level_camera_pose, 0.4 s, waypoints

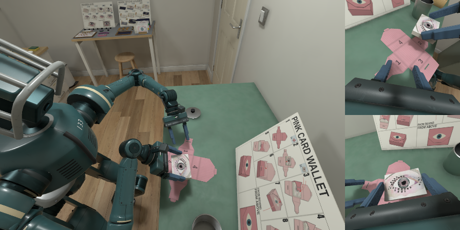R -5 584 319, 76 65 5, 7 0 -100, 99. L 3 624 469, 22 69 -69, -94 -2 -33, 56. Base. Camera 680, -4 70 71, 100 6 0
R499646330576565505507500400099 L501656367522569431406498467056 B500500500

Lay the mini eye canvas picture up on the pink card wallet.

R501652342575565484479500402094 L508658374493558419400499508056
